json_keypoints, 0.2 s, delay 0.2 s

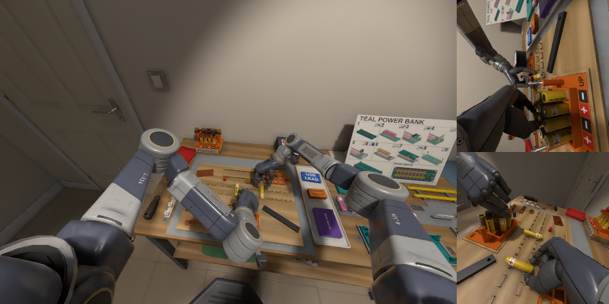R 523 -90 870, -42 0 -91, 0 100 0, 11, tips 15 28 124, 15 65 125, 6 43 74, -10 41 66, -21 39 59. L 398 10 922, 46 49 -74, -74 67 -1, 4, tips 14 -34 124, 15 -61 125, 7 -45 63, -11 -43 56, -22 -42 51. Base. Camera 116 10 1459, 71 9 -69, 13 -99 0
{"right": {"points": [572.8, -89.8, 979.0, 522.8, -105.6, 869.9, 522.8, -74.7, 869.9], "thumb": [14.9, 28.5, 124.0], "index": [15.3, 65.4, 125.2], "middle": [6.3, 43.3, 74.3], "ring": [-9.9, 40.8, 65.6], "little": [-21.1, 39.0, 59.4]}, "left": {"points": [343.1, -48.8, 1010.2, 389.4, 18.5, 921.4, 407.3, 2.1, 921.8], "thumb": [14.1, -33.7, 124.4], "index": [15.4, -60.6, 125.4], "middle": [6.8, -45.3, 63.1], "ring": [-10.5, -43.3, 55.7], "little": [-22.0, -41.8, 51.0]}, "base": [0.0, 0.0, 0.000]}

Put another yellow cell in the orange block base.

{"right": {"points": [572.8, -90.1, 979.1, 522.7, -103.6, 870.1, 522.7, -77.2, 870.0], "thumb": [14.9, 32.5, 124.0], "index": [15.3, 61.4, 125.2], "middle": [6.2, 43.6, 74.2], "ring": [-9.9, 40.8, 65.4], "little": [-21.5, 39.0, 58.8]}, "left": {"points": [342.6, -49.0, 1008.9, 390.5, 17.0, 920.3, 405.3, 3.6, 920.6], "thumb": [16.1, -40.7, 122.4], "index": [16.4, -53.6, 123.4], "middle": [6.7, -45.0, 63.2], "ring": [-10.3, -42.7, 55.9], "little": [-21.4, -41.3, 51.4]}, "base": [-0.2, 0.0, 0.000]}
